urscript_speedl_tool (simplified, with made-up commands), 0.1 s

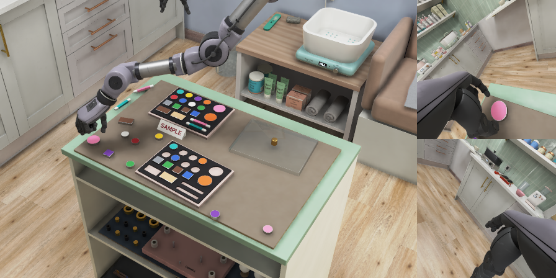R -140 1118 2164, 0 100 0, -97 0 23, 96, tips 15 -12 123, 26 105 124, 5 106 125, -16 106 122, -40 102 103. L -382 1162 1390, 0 100 0, 95 0 31, 34, tips 15 -13 124, 23 -80 126, 5 -44 74, -11 -40 66, -27 -37 59. Base. Camera 1222, 0 65 76, 100 0 0

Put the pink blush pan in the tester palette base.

right: speedl(in_tool([0.000, 0.000, 0.000, 0.00, 0.00, 0.00]), a=5)
right: rq_move(0)
right: set_thumb([0.000, 0.000, 0.000])
right: set_index([0.000, 0.000, 0.000])
right: set_middle([0.000, 0.000, 0.000])
right: set_ring([0.000, 0.000, 0.000])
right: set_little([0.000, 0.000, 0.000])
left: speedl(in_tool([0.011, -0.007, 0.046, 0.00, 0.00, 0.05]), a=5)
left: rq_move(166)
left: set_thumb([0.000, 0.000, 0.000])
left: set_index([0.000, 0.000, 0.000])
left: set_middle([0.000, 0.000, 0.000])
left: set_ring([0.000, 0.000, 0.000])
left: set_little([0.000, 0.000, 0.000])
set_base([0.000, 0.000, 0.00])
